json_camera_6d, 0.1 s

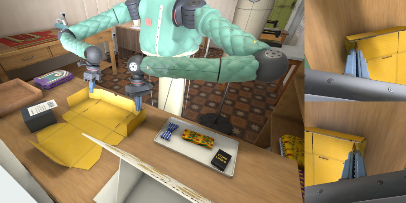R -350 -65 907, -22 86 46, 13 -45 89, 2. L -67 33 772, 0 93 36, -80 22 -57, 2. Base. Camera 1390, 0 -81 -59
{"right": {"position": [-0.350, -0.065, 0.907], "rotation": [-0.967, -0.255, 0.008, 0.125, -0.448, 0.885], "gripper": 0.002}, "left": {"position": [-0.067, 0.033, 0.772], "rotation": [0.607, 0.289, -0.741, -0.795, 0.219, -0.566], "gripper": 0.002}, "base": [0.000, 0.000, 0.000]}

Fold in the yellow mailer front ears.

{"right": {"position": [-0.348, -0.054, 0.893], "rotation": [-0.965, -0.121, -0.233, -0.150, -0.473, 0.868], "gripper": 0.000}, "left": {"position": [-0.077, 0.041, 0.763], "rotation": [0.370, 0.342, -0.864, -0.929, 0.107, -0.355], "gripper": 0.000}, "base": [0.000, 0.000, 0.000]}
